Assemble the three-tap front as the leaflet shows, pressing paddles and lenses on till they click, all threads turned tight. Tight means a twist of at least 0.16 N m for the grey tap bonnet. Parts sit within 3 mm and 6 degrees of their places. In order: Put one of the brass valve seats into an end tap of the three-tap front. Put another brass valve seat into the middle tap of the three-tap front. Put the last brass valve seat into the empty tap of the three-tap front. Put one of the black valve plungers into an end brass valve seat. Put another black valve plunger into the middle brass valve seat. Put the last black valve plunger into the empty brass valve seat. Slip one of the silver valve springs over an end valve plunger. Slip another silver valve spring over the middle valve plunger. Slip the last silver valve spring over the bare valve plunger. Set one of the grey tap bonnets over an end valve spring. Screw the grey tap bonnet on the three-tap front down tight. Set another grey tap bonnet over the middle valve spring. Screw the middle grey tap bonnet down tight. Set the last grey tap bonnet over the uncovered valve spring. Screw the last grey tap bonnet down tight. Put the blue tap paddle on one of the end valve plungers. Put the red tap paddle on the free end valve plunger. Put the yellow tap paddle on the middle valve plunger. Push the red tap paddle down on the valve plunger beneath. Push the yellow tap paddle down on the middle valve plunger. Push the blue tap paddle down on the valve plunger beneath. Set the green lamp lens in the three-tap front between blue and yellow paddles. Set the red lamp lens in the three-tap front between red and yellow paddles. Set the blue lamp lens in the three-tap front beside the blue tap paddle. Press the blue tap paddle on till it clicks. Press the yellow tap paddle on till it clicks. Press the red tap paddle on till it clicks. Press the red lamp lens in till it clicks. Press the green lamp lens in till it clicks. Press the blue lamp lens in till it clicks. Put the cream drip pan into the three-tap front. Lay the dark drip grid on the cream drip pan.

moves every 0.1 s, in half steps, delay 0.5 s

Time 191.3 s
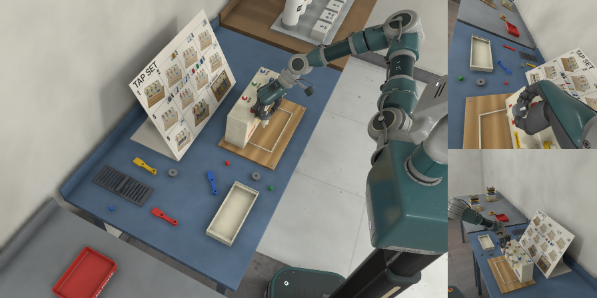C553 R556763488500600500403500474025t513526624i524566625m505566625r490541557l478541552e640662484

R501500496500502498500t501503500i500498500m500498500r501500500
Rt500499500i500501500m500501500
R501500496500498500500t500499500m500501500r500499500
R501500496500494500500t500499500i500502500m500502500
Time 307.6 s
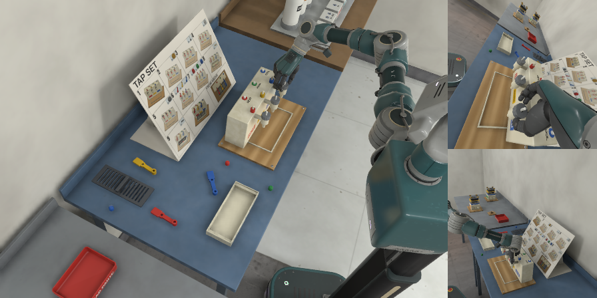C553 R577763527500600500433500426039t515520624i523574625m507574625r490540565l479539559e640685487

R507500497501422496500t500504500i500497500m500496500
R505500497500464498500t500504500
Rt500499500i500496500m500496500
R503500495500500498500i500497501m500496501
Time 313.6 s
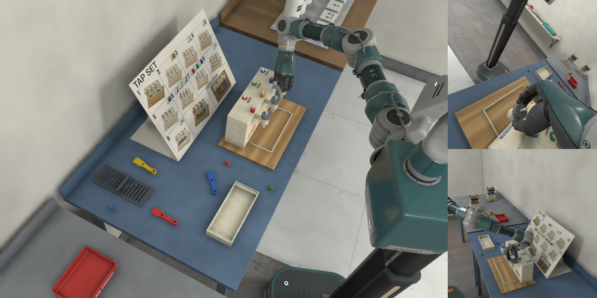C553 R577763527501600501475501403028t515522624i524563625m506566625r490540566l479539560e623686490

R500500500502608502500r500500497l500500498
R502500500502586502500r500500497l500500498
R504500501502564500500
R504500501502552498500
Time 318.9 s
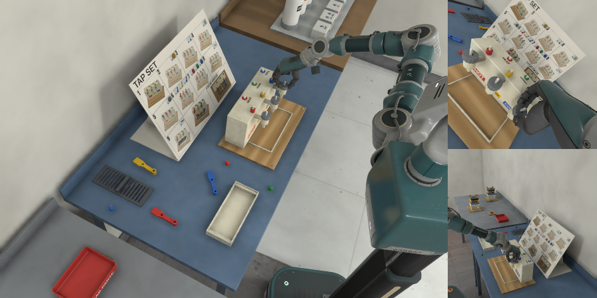C553 R576763527500600500403500523023t516526624i522563625m503564625r491541558l479541552e656674481

R506500499500530500500
R504500499500518500500
Rt501537484r500501499
hold
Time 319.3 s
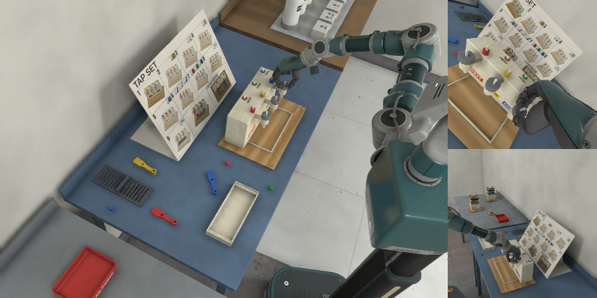C553 R576763528499600499404500528022t517526624i525562625m504564625r490542557l478542551e656672480

hold
R505500497502498498500t500520494i498490497m501489495
R505500497502496498500t501500500i500499500m500499500r500499500
Rt500499500i500501500m500501500
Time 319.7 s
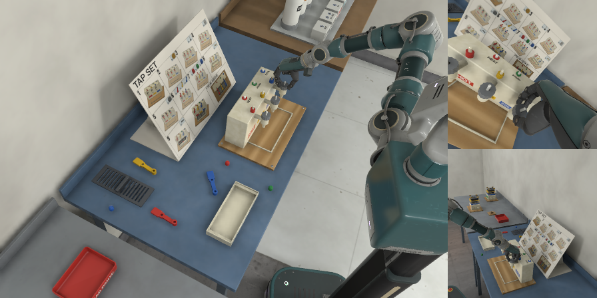C553 R576763528499600499412500547022t516526624i524562625m504564625r490542556l478542551e651663481

R505500497500500500500t500499500i500501500m500501500
R505500497500494500500t499499500i500501500m500501500
R503500497500480498500t499498499i500501499m500502499
R503502497500460498500t499496500i499506500m500506500r500499502l500499503
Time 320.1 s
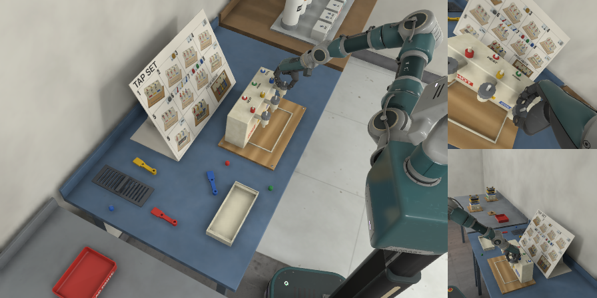C553 R576763528499600500411499546024t517525624i525563625m504565625r490543556l478542551e651663481

R501502494500444500500t499497500i499507499m501507499r500499506
R499500494500432500500t499499501i498506500m502503500r500499505l501498506e498566510
R495498493500420500500l500499503
R495496495500426500500t499505500i499497500m502496500r500500505l501498505
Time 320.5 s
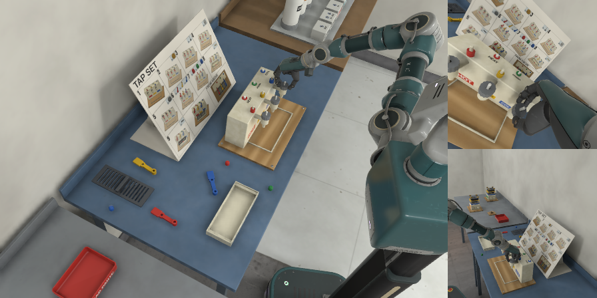C553 R577763528499600500409500541029t516523624i525567625m504568626r490542556l478542551e654667480

R497496495500458500500t500506500i500496500m501496500
R501498496500486500500t500506500m500495500r500500504
Rt500499500i501496500m500496500
Rm500495500
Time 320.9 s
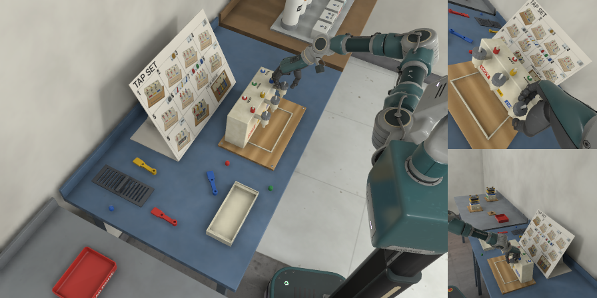C553 R577763527500600500400500495038t515520624i523574625m505573625r490541561l479540556e655680482

Rt500499500i500496501m500501500
Ri500496501m500501500
Ri500495500
Ri500493500
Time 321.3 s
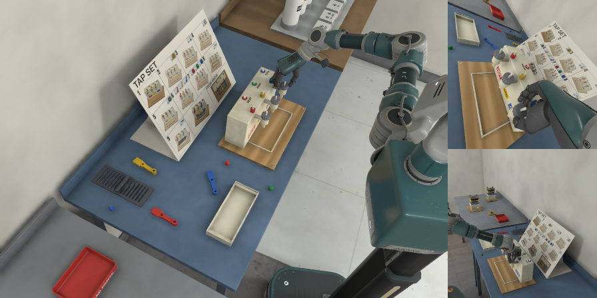C553 R577763527500600499403500476030t515524625i523570625m506569625r490540566l479539560e652682483

Rt501511497i499494498m500495498r500500499l500501499
Rt502520495i498490497m500491497r500500497l500500498
Rt502521494i498490496m500491497l501500497
R500498498500508500500t502523494i498488496m499490497r500500497l501500497
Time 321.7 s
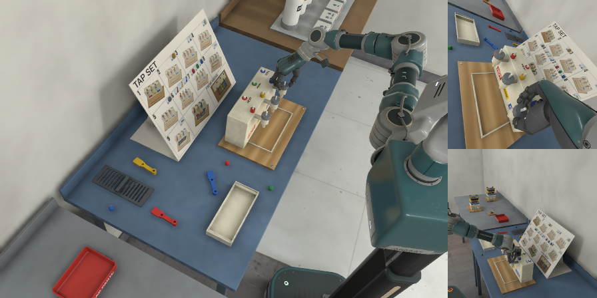C553 R577763527500600499403500476030t515522625i524565626m506569625r490540566l479539560e652683483

R500500498500526500500t502526492i498486495m499488496r500500497
R500500500502544500500t503528490i497485494m499487494r500500497l500500497
R500500500502550500500t503532488i497483494m500485494r500500497
R500500500500550500500t504535486i496482493m500483493r500500497l500500498
R502500502500550498500t504539483i496480492m500481492r500501497l500501498
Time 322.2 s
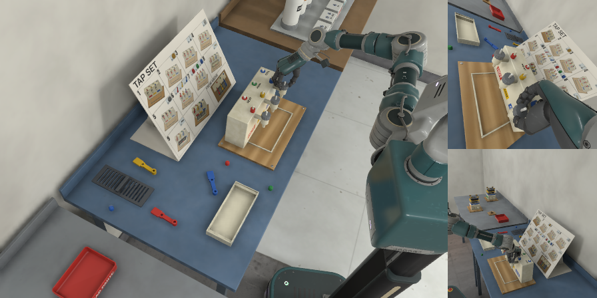C553 R577763527500600499403500476024t515526624i524563626m506567625r490540563l479539557e652682483

R503500503500552498500m499481491
R503500503502552498500r499501498
R503500505502544500500t507539482r499501499l500501499
R503500505500524500500
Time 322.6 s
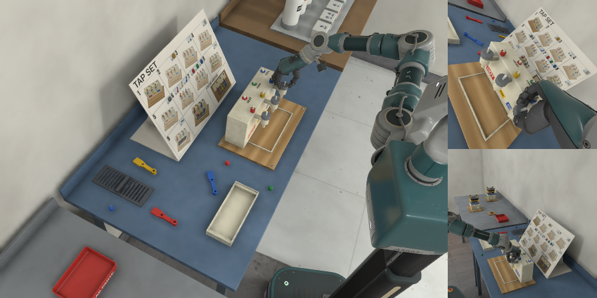C553 R577763527499600500400499502023t515527624i524563625m506566625r491540560l479539554e656679481

R505500505t510539482i498483493r500501499l500501499
hold
hold
R503500503502500498500t506525492i497490496m498487495
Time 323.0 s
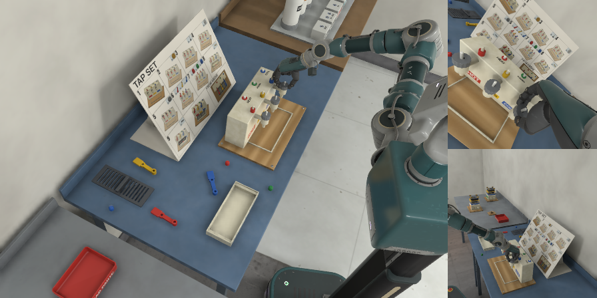C553 R576763527500600499407500537023t512527624i523562625m507567625r490541557l479540552e654668481

R503500503502498498500t500504499i498498499m499497499
R505500503500500498500t499499500i499501500m500501500
Rt500499500i499501500
R505500503500494498500t500499500i499501500m500502500
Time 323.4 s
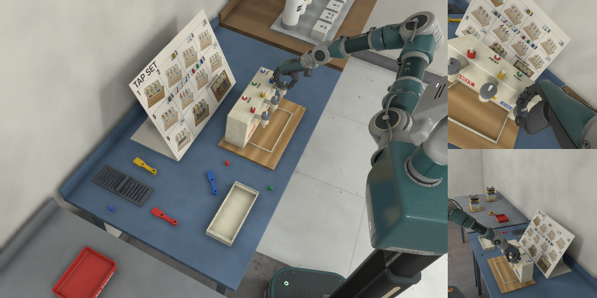C553 R576763527499600499411499547022t511527624i525561625m507567625r490542556l478541551e652664481

R506500501502482498500t500498500i499501500m500502500
R504502499500462498500t501494500i499507500m500506500r500499502l500499502
R503500497500446498500t502495500i499508500r500499504l500499503
R499500496500434500500t503498500i499507499m499505500
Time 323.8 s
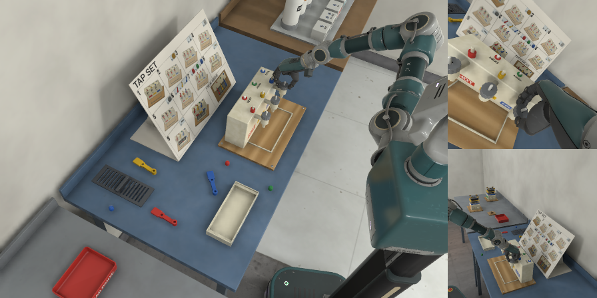C553 R576763527499600499411499546026t511525624i525563625m507568625r490542556l478541551e652665481

R497500493500422500500t502501500i499504499r500499506l501499505
R495498493500424502500t502506500i500497500m499496500r500499506l501499506
R497496495500454502500t501506500i500497501
R499496496500484500500m500495500
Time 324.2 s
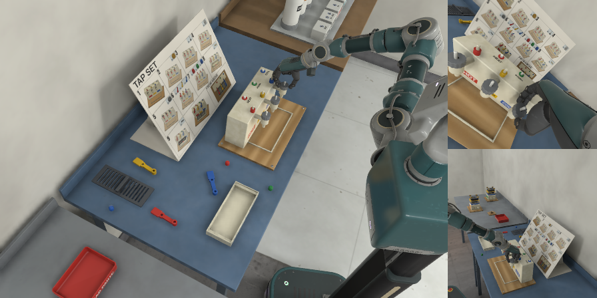C553 R577763528500600500404500529035t512521624i524570625m507572625r490541557l478541552e657674480

Rt500499500i500495500m500495500r500500501
Ri500494500m500495500
Ri500494500m500498500
Ri500495500m500501500
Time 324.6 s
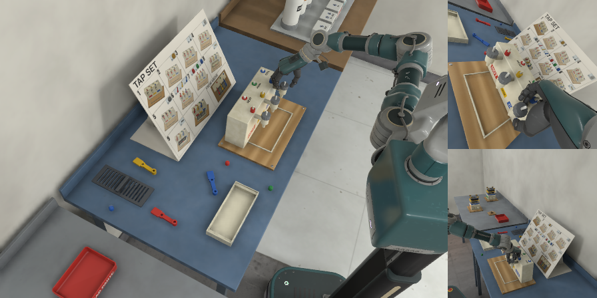C553 R577763527500600500401500483038t514521624i524574625m506575625r490540564l479539557e654683482

Ri500494500
Rt501511498i499495498m500494498r500500499l500500499
Rt502523494i498490496m500488496r500500497l500500497
R502500498500506500500t502520495
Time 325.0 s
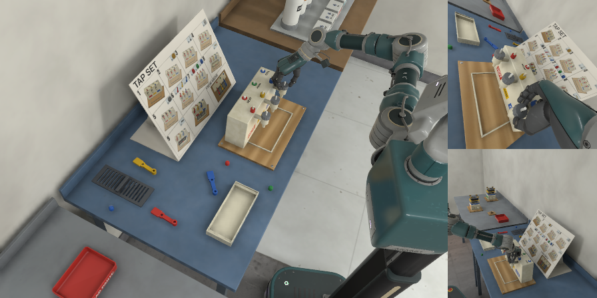C553 R577763527500600500403500476030t515522624i524567626m506568626r490540566l479539560e653683483

R500498498500524500500t502523493i498488496m500489496r500500497l501500497
R500498498500542500500t503527491i498486495m499487495r500500497l501501498
R502498500500550500500t505531489i498484495m499485494r500500497l501501498
R500498500500550500500t508534487i497482494m499482493r500500497l500500498
